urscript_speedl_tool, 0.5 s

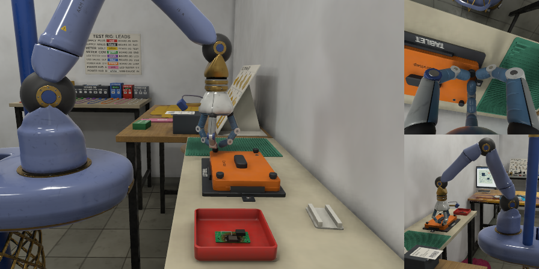R 38 203 754, 1 100 -2, 25 1 97, 14, tips 0 -11 132, 15 9 132, -14 8 132. Base. Camera 1047, 0 22 98, 100 -1 0

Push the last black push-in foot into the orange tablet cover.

speedl(in_tool([0.000, 0.000, 0.006, 0.00, 0.00, 0.00]), a=5)
rq_move(238)
set_thumb([0.000, 0.007, -0.004])
set_index([-0.007, -0.004, -0.003])
set_middle([0.008, -0.004, -0.004])
set_base([0.000, 0.000, 0.000])
